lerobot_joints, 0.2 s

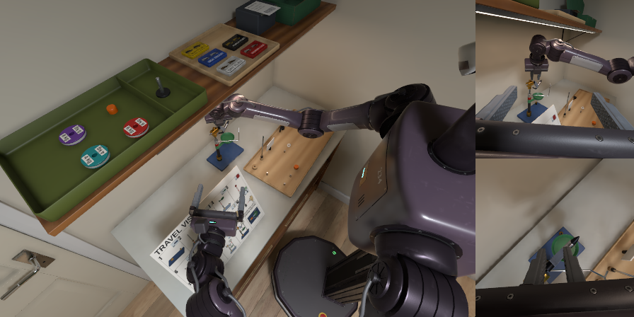R joints 46 12 -23 64 -9 -96 -103, 690 -270 257, 23 -39 -89, -84 -54 2, 25. L joints 8 52 -5 115 -48 29 -128, 480 112 420, 28 -96 -8, -96 -28 3, 110. Torso joints 917. Base. Camera 297 355 988, 26 -52 -81, -92 -39 -5
{"right_j1.pos": 46.3, "right_j2.pos": 12.1, "right_j3.pos": -22.5, "right_j4.pos": 64.0, "right_j5.pos": -9.4, "right_j6.pos": -96.1, "right_j7.pos": -103.4, "right_grip.pos": 23, "left_j1.pos": 7.9, "left_j2.pos": 52.3, "left_j3.pos": -5.4, "left_j4.pos": 115.4, "left_j5.pos": -47.6, "left_j6.pos": 28.6, "left_j7.pos": -128.2, "left_grip.pos": 100, "t1.pos": 917.3, "forward.pos": 0.0, "left.pos": 0.0, "turn_left.pos": 0.0}

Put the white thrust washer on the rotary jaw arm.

{"right_j1.pos": 43.7, "right_j2.pos": 15.4, "right_j3.pos": -24.0, "right_j4.pos": 72.3, "right_j5.pos": -10.3, "right_j6.pos": -97.2, "right_j7.pos": -102.8, "right_grip.pos": 27, "left_j1.pos": 7.9, "left_j2.pos": 52.3, "left_j3.pos": -5.4, "left_j4.pos": 115.4, "left_j5.pos": -47.6, "left_j6.pos": 28.6, "left_j7.pos": -128.2, "left_grip.pos": 100, "t1.pos": 917.3, "forward.pos": 0.0, "left.pos": 0.0, "turn_left.pos": 0.0}
